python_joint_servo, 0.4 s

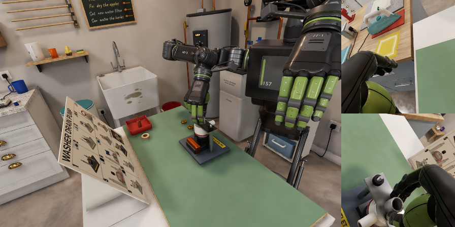R joints 115 57 -101 128 73 -71 65, 440 -173 148, 1 2 -100, 98 18 1, 18, tips 14 30 124, 23 63 125, 7 63 125, -10 43 56, -22 42 51. L joints 101 24 -59 90 65 -108 55, 526 94 304, 0 0 -100, -100 0 0, 96, tips 15 12 123, 21 -106 124, 4 -106 125, -13 -107 122, -28 -104 102. Torso joints 404. Base. Camera 911 131 496, -62 -61 -49, -64 76 -12
right.servo_j([2.000, 1.000, -1.758, 2.228, 1.277, -1.241, 1.133])
right.gripper.move(0.018)
right.move_thumb(0.014, 0.030, 0.124)
right.move_index(0.023, 0.063, 0.125)
right.move_middle(0.007, 0.063, 0.125)
right.move_ring(-0.010, 0.043, 0.056)
right.move_little(-0.022, 0.042, 0.051)
left.servo_j([1.764, 0.412, -1.026, 1.563, 1.132, -1.890, 0.965])
left.gripper.move(0.096)
left.move_thumb(0.015, 0.012, 0.123)
left.move_index(0.021, -0.106, 0.124)
left.move_middle(0.004, -0.106, 0.125)
left.move_ring(-0.013, -0.107, 0.122)
left.move_little(-0.028, -0.104, 0.102)
torso.move(0.404)
base.move(0.000, 0.000, 0.000)

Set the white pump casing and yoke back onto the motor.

right.servo_j([2.016, 0.999, -1.742, 2.221, 1.307, -1.256, 1.120])
right.gripper.move(0.031)
right.move_thumb(0.015, 0.023, 0.125)
right.move_index(0.024, 0.071, 0.126)
right.move_middle(0.007, 0.071, 0.125)
right.move_ring(-0.010, 0.043, 0.057)
right.move_little(-0.022, 0.042, 0.052)
